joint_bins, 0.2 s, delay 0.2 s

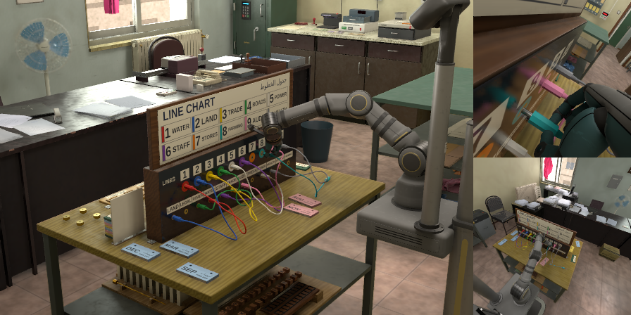R joints 0 48 31 68 114 -78 -41, 617 59 155, 34 1 -94, 2 -100 0, 2, tips 15 28 90, 15 49 91, 6 37 53. Torso joints 553. Base. Camera -736 1932 942, 60 -74 -32, -78 -63 -1

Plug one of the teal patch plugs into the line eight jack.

126 134 127 117 127 126 124 0 128 128 127 128 128 128 128 128 128 128 128 128 128
